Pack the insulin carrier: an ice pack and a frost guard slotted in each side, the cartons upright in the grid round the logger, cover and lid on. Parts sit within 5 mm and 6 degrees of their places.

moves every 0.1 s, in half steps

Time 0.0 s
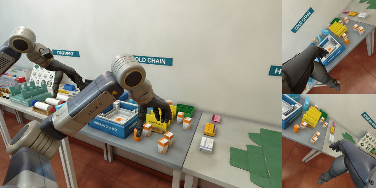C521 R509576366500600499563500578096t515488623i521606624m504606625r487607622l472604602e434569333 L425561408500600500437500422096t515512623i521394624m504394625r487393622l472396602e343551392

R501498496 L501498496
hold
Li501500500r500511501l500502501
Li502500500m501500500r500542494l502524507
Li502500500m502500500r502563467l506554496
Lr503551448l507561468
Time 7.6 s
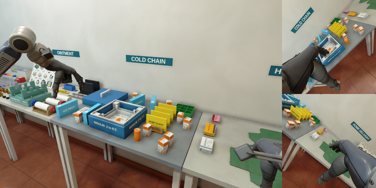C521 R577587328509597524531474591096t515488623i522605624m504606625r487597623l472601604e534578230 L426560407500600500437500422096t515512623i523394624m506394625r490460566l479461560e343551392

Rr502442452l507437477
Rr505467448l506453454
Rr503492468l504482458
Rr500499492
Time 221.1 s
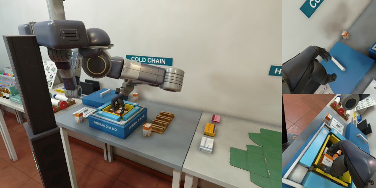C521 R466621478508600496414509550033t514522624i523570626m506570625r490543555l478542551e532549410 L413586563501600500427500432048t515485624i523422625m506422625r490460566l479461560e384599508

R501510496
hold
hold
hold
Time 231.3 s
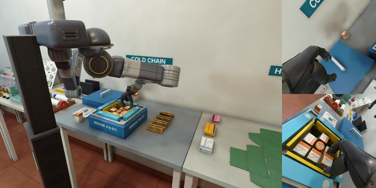C521 R477622496506600499413506550033t515522624i523571626m506571625r490543556l478542551e530548420 L413586563501600500427500432048t515485624i523422625m506422625r490460566l479461560e384599508

Rt500499500i500502500m500502500
R500498498t500498500i500503500m500503500 L500498498
R501482496500502500500t500497500i500505500m500504500 L512494502500504500500
R503464492500504500500t500496500i500504500m500504500 L527488506502512500500
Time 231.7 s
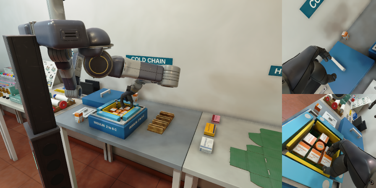C521 R477621496506600499414506550039t515520624i523574625m506574625r490543556l478542551e530548420 L414586564501600500426500433048t515485624i523422625m506422625r490460566l479461560e384598509

R515450480500512500500t500497500i500503500r500499502l500499501 L549490510504520503500
R530444464500524500500r500500504l501498505e519458446 L568496515504528503500m500499500
R540456452500532502500r500499505l500499504e518458426 L582498517506532503500
R545472447500536502500r500497505l501498504 L588498520506534503500
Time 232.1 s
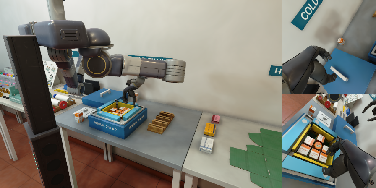C521 R483611490506600498423506563044t515517624i523577625m506577625r490543560l478540554e534540408 L428585568499600503414500448049t515485624i523422625m506421625r490460566l479461560e387595515

R547478445500536502500m501500500r500497504l500499504 L588498520506536503500
R547480445500536500500r500498503l501499504 L588498520506536501500
R545480447502538500500r500500502e493468416 L588498522508534501500
R545480447502538500500r500500502e487468417 L588498522508534499500
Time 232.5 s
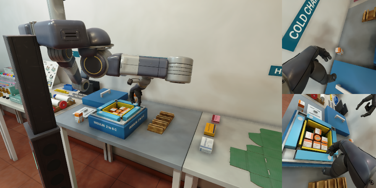C521 R494606478504600497444504583045t515517624i523577625m507577625r490540564l479539559e534534389 L448585573497600507404499473049t515485624i523422625m506421625r490460566l479461560e393590524

R547482447500536502500l500500501e482472422 L586498522506536499500
R547482445500536502500i500501500m500501500r500500501 L586500522506536499500i500499500
R547480447500536500500 L588512522506536499500
R545480447500536500500 L586526522506534499500
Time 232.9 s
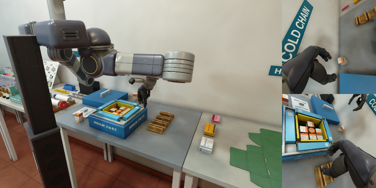C521 R504602466502600497469504595045t515517624i523577625m507577625r490540565l479539559e528528371 L467586578500599511400500500049t515485624i523421625m506421625r490460566l479461560e401581531

R545480447500538500500e464474435 L578546521507532497500
R545480447500538500500t500499500e460474435 L568564519507528497500
R545482447502536500500e457474442 L550582514507522497500
R545482447502536500500 L535592510505516497500
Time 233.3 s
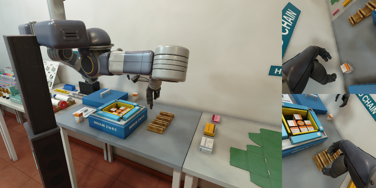C521 R515598455501600498497502600046t515516624i523577625m507577625r490540566l479539559e519522356 L483599583503599515402500521049t515485624i523421625m506421625r490460566l479461560e408578533

R545480447500538500500 L521594506502510498500
R545480449500538500500 L510588504502506498500
R547480447500536500500 L504568501
R547480447500536500500e455478464 L498546500
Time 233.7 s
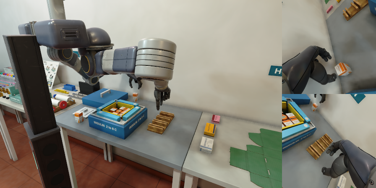C521 R525594443500600498526502597046t515516624i523577625m507577625r490540566l479539559e508518345 L487618584505599516404500526049t515485624i523421625m506421625r490460566l479461560e409580530

R545480447500536498500e458476473 L496520499
R545480449502536498500i500501500m500501500e459478477 L496506499500500500500
R545480447502538500500 L498498500
R545480447500538500500
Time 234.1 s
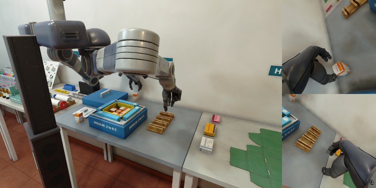C521 R536590431499600500552501585047t515516624i523578625m507578625r490540566l479539559e497514339 L487621584505599516404500526049t515485624i523421625m506421625r490460566l479461560e409581530

R543482450500534498500
R540484456500532498500e478502486
R530488464500524500500e485502492
R518494477500516500500
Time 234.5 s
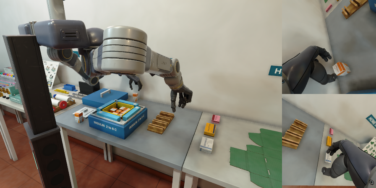C521 R545586422500600500571500571047t515516624i523578625m507578625r490540566l479539559e492513336 L487621584505599516404500526049t515485624i523421625m506421625r490460566l479461560e409581530

R508498489
R501498496
R496498499500500500500
hold
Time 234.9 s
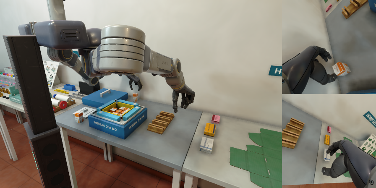C521 R546586420500600500573500568047t515516624i523578625m507578625r490540566l479539559e491512336 L487621584505599516404500526049t515485624i523421625m506421625r490460566l479461560e409581530

L496500499
L496512499
L496524501500498500500
L498536502
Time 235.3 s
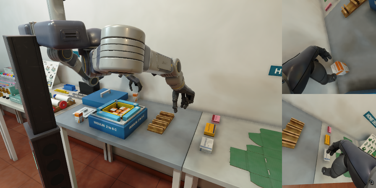C521 R546586420500600500573500568047t515516624i523578625m507578625r490540566l479539559e491512336 L486624584504599516403500526049t515485624i523421625m506421625r490460566l479461560e409581529

L498540502t500497500i500504500m500503500
L496536499t500496500i500502500m500502500r500500499
L496528499t500497500i500503500m500503500r500499500
L498514500t500497500
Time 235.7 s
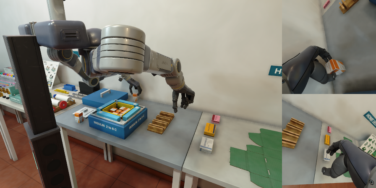C521 R546586420500600500573500568047t515516624i523578625m507578625r490540566l479539559e491512336 L486632584504599516403500526043t515482624i523424625m506424625r490460566l479461559e410582528

Lt500493499i500504499m500504499r500500498l500500498
L498498500t500498500i500501500m500501500r500501500l501500500
Lt500498500i500504500m500504500l500500501
Lt500498501m500504501r500500501l500500501
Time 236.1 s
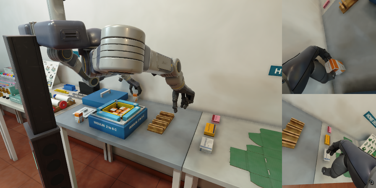C521 R546586420500600500573500568047t515516624i523578625m507578625r490540566l479539559e491512336 L486632584504599516403500526037t515479624i523427625m506427625r490460566l479461560e410582528

Li500505500m500505500
Lt500501500i500505500m501500500
Lt500496499i500501500m500502499
Lt500491498i500502499m500503499r500499498l500499498
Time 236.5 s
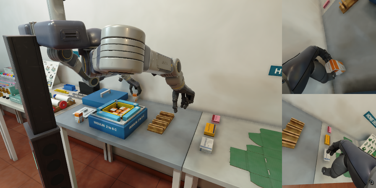C521 R546586420500600500573500568047t515516624i523578625m507578625r490540566l479539559e491512336 L486632584504599516403500526036t515479624i524429626m507429625r490460566l479461559e410582528

Lt501486497i499503499m499506498r500500497l501500497
Lt501488498i499504499r500500497l501499497
Li499506499r500500497l501499497
Li500506499r500500497
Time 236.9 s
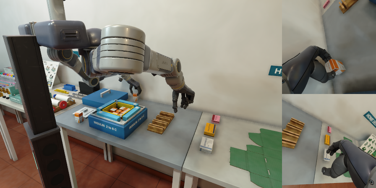C521 R546586420500600500573500568047t515516624i523578625m507578625r490540566l479539559e491512336 L486632584504599516403500526033t515477624i523429625m506429625r490460562l479460556e410582528

Lr500500497l500500498
Lr500500497l500500498
hold
Lr500499497l500499498
L498498500
hold
Lr499499499l500499499
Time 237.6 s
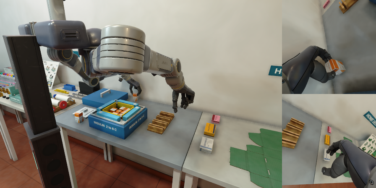C521 R546586420500600500573500568047t515516624i523578625m507578625r490540566l479539559e491512336 L486632584504599516403500526033t515477624i524429625m506429625r490459557l478458552e410582528

hold
hold
L498482500t500489498r500499499l500500499
L499466496
L506450479500502500500
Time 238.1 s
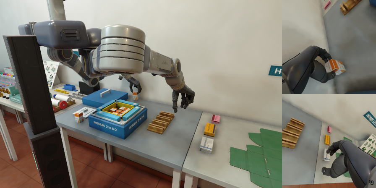C521 R546586420500600500573500568047t515516624i523578625m507578625r490540566l479539559e491512336 L487627584504599516403500526033t515477624i524429625m506429625r490458556l478458551e409582528

L515442458500504500500
L527446435500506500500
L533456420500508500500
L536462415500510500500
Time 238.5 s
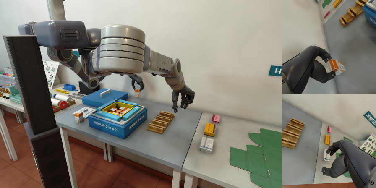C521 R546586420500600500573500568047t515516624i523578625m507578625r490540566l479539559e491512336 L493616569505598517405500531033t515477624i524429625m506429625r490458556l478458551e410585525

L536468413500510500500e508506485
L536468415500510500500
L536468415498510500500
L536468413498510500500
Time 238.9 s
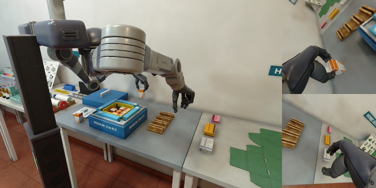C521 R546586420500600500573500568047t515516624i523578625m507578625r490540566l479539559e491512336 L502609550506599516408500538033t515477624i524429625m506429625r490458556l478458551e412586521

R498498500 L536468413500510500500
L536468415500510500500
L536468417500510500500
L533468420500510498500
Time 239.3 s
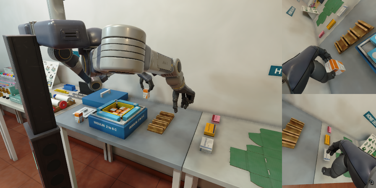C521 R546586420500600500573500568047t515516624i523578625m507578625r490540566l479539559e491512336 L511602531507598516411499545033t515477624i524429625m506429625r490458556l478458551e418586519

L530472428498508498500
L521480447498506500500
L514490466500504500500
L505496483500502500500
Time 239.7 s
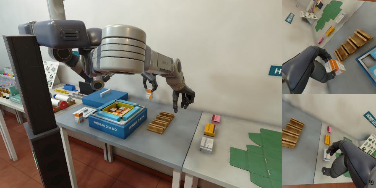C521 R546586420500600500573500568047t515516624i523578625m507578625r490540566l479539559e491512336 L516599520508598515413500549033t515477624i524429625m506429625r490458556l478458551e423584517

hold
hold
hold
hold
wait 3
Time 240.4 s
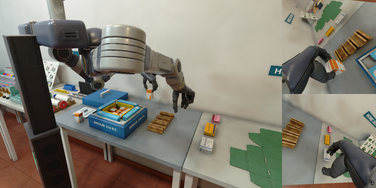C521 R546586420500600500573500568047t515516624i523578625m507578625r490540566l479539559e491512336 L516599520508599515413500549033t515477624i524429625m506429625r490458556l478458551e423584517

Re502514498 L496498501
Re499536492
Re500550490
Re501540494
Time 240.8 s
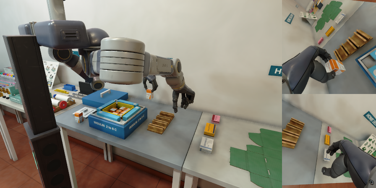C521 R546586420500600500573500568047t515516624i523578625m507578625r490540566l479539559e491519334 L515599520508599515413500549033t515477624i524429625m506429625r490458556l478458551e423584517

hold
hold
hold
hold
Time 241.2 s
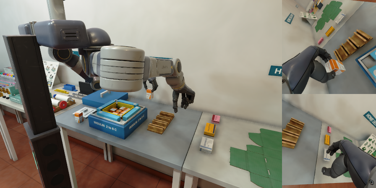C521 R546586420500600500573500568047t515516624i523578625m507578625r490540566l479539559e490521334 L515599520508599515413500549033t515477624i524429625m506429625r490458556l478458551e423584517

B497502500
B489507500
L494498499 B478513500
B467520499
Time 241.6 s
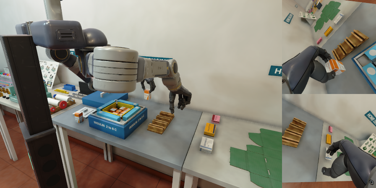C521 R540587419499600500573501568047t515516624i523578625m507578625r490540566l479539559e485520333 L509600519508599515413499549033t515477624i524429625m506429625r490458556l478458551e418584516

Lt502489498i499506499m501505499r500499500 B458526499
B452530499
B448531499
B448531499
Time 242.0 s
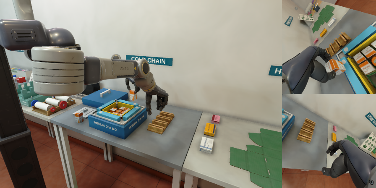C521 R513586413500600500573500568047t515516624i523578625m507578625r490540566l479539559e461520327 L483599513509599515413500549033t516478624i523429625m507429625r490457556l478458551e394584511

B451530499
B456527499
B462523499
B471517499
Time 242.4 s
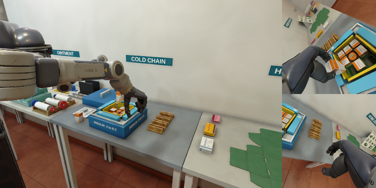C521 R492586408500600500573500568047t515516624i523578625m507578625r490540566l479539559e439521323 L462599508509599515413500549033t516478624i523429625m507429625r490457556l478458551e372584506

B483510499
B494504500
hold
hold
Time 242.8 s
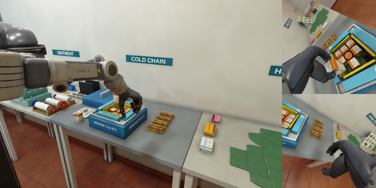C521 R489586408500600500573500568047t515516624i523578625m507578625r490540566l479539559e433521322 L459599508508599515413500549033t516478624i523429625m507429625r490457556l478458551e367584505

hold
hold
hold
hold
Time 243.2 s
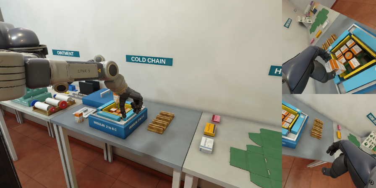C521 R489586408500600500573500568047t515516624i523578625m507578625r490540566l479539559e433521322 L459599508508598515413500549033t516478624i523429625m507429625r490457556l478458551e367584505

hold
hold
hold
L499510496500500502500
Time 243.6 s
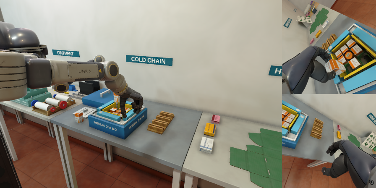C521 R489586408500600500573500568047t515516624i523578625m507578625r490540566l479539559e433521322 L459599508508599515413500549033t516478624i523429625m507429625r490457556l478458551e367584505

L499526494499500506500
L503546496496500512500
L508558501495500517500
L510556502495502517500
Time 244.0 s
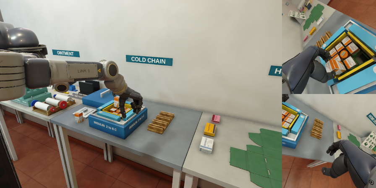C521 R489586408500600500573500568047t515516624i523578625m507578625r490540566l479539559e433521322 L461610507497599512414492550033t516478624i523429625m507429625r490457556l478458551e369583504

L506546501496500513500
L500530500497500508500
L498516502
L502506502
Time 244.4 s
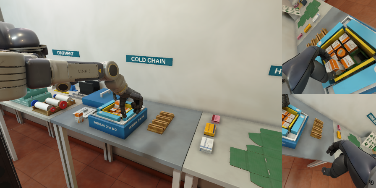C521 R489586408500600500573500568047t515516624i523578625m507578625r490540566l479539559e433521322 L461617507492599510414488550033t516478624i523429625m507429625r490457556l478458551e372582504

L506504503
L504502503502500498500
L496504497505500495500t500489498
L487512492510500487500
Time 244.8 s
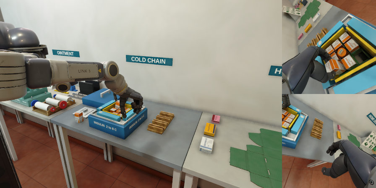C521 R489586408500600500573500568047t515516624i523578625m507578625r490540566l479539559e433521322 L462618507495599513414489550033t516478624i523429625m507429625r490457556l478458551e371582503

L482518487515500484500
L484518489510500487500
L490514496503500492500
L496508501
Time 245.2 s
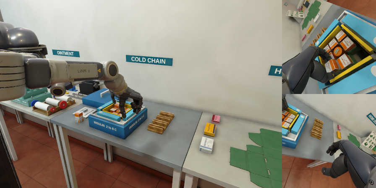C521 R489586408500600500573500568047t515516624i523578625m507578625r490540566l479539559e433521322 L460622506503598519413493549033t515478624i523429625m507429625r490457556l478458551e364589500

hold
hold
hold
hold
hold
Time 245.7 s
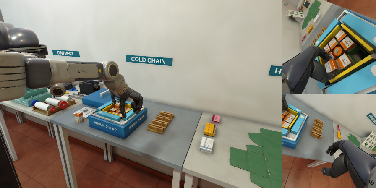C521 R489586408500600500573500568047t515516624i523578625m507578625r490540566l479539559e433521322 L460622506503598519413493549033t515478624i523429625m507429625r490457556l478458551e364589500

L498502500t500494499i500503499m500503499
L498504500t500501500i500501500m500501500
Lt500501500i500498500m500498500
L496500499t500502500i500496500m500497500
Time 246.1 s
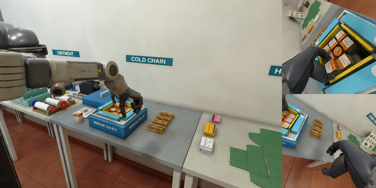C521 R489586408500600500573500568047t515516624i523578625m507578625r490540566l479539559e433521322 L460622506503598519413493549036t515480624i523429625m507428625r490457556l478458551e364589500

L496484499t500503500i500495500m500495500
L490466498498500500500t500499500i500499500m500499500
L466452497496498501500t500502500i500497500m500497500r500501502l500501501
L435452491491496505500t500502500i500497500m499497500r500500504l501502505
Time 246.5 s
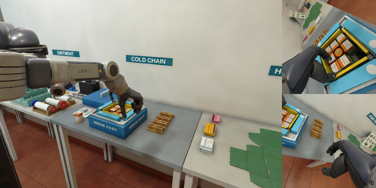C521 R489586408500600500573500568047t515516624i523578625m507578625r490540566l479539559e433521322 L455615505502599517413494549042t515481624i523425625m507425625r490457557l478459551e363589501

L411468488487496504500t500503500r500501505l500502504
L395486485485494506500i500498500r500501504l501502504
L389496482483492505500l501501504
L389500482483492505500t500502500i500499500m500499500r500500502l501500504
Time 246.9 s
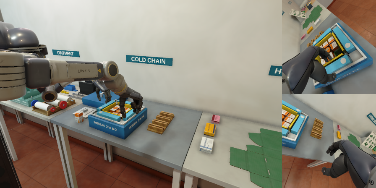C521 R489586408500600500573500568047t515516624i523578625m507578625r490540566l479539559e433521322 L433612501499600505411497545046t515484624i524422625m506422626r490458562l479461557e351597496

L389502482483494505500t500501500r500500502
L389502482483494507500t500502500i500499500r500500502l500500502
L389504482483494507500t500501500r500500502
L391508484483494505500t500501500i500499500m500499500
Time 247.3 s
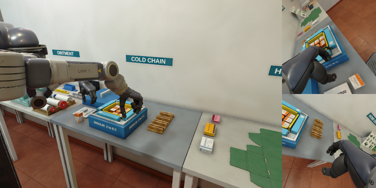C521 R489586408500600500573500568047t515516624i523578625m507578625r490540566l479539559e433521322 L410612497495600493409499541049t515485624i524422625m506421626r490458564l479461560e337603483

L397518483483494505500r500501501
L409528485485494504500
L443536491491496503500r500501501
L476536496
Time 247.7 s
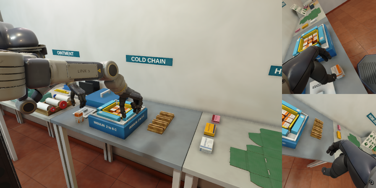C521 R489586408500600500573500568047t515516624i523578625m507578625r490540566l479539559e433521322 L394619494494599484407501537050t515485624i524421625m506421626r490459565l479461560e330605467

L494524499
hold
hold
hold
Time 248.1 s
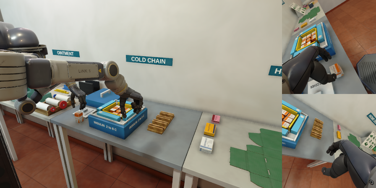C521 R489586408500600500573500568047t515516624i523578625m507578625r490540566l479539559e433521322 L394621494494599484407500537050t515485624i524421625m506421626r490460566l479461560e329605465

L496512501500502500500
L496526501500504500500
L496534501
L498538502500502500500t500496500i500504500m500504500
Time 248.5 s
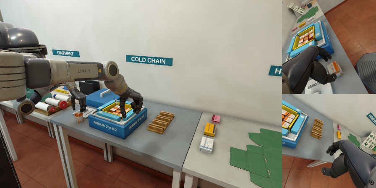C521 R489586408500600500573500568047t515516624i523578625m507578625r490540566l479539559e433521322 L394627494493598484408500539049t515485624i524421625m506421626r490460566l479461560e328605464

L496536499i500502500m500502499
L496528499t500497500i500503500m500503500
L498516500t500497500m500502500
Lt500493499i500503500m500504500r500500498l500500498
